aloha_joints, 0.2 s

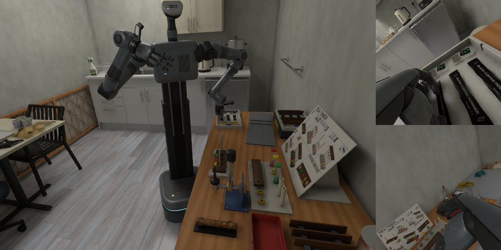R joints 31 47 2 133 77 -77 75, 513 -100 547, -6 83 -55, 100 6 -2, 96, tips 17 -13 122, 29 106 123, 6 107 125, -18 107 121. L joints -37 78 -52 135 35 -75 -136, 5 338 9, 0 1 -100, 98 -21 0, 26, tips 18 -17 107, 27 -75 109, 6 -44 75, -13 -40 67. Torso joints 781. Base. Camera 1488 -211 662, -90 17 -41, 21 98 -6
[-0.638, 1.368, -0.915, 2.351, 0.613, -1.314, -2.380, 0.27, 0.018, -0.017, 0.107, 0.027, -0.075, 0.109, 0.006, -0.044, 0.075, -0.013, -0.040, 0.067, 0.543, 0.822, 0.041, 2.313, 1.338, -1.346, 1.309, 1.00, 0.017, -0.013, 0.122, 0.029, 0.106, 0.123, 0.006, 0.107, 0.125, -0.018, 0.107, 0.121, 0.781, 0.000, 0.000, 0.000]

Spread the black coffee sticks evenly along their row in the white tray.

[-0.660, 1.414, -0.900, 2.402, 0.619, -1.311, -2.360, 0.27, 0.018, -0.017, 0.107, 0.027, -0.075, 0.109, 0.006, -0.044, 0.075, -0.013, -0.040, 0.067, 0.543, 0.822, 0.041, 2.313, 1.338, -1.346, 1.308, 1.00, 0.017, -0.013, 0.122, 0.029, 0.106, 0.124, 0.006, 0.107, 0.125, -0.018, 0.107, 0.121, 0.781, 0.000, 0.000, 0.000]
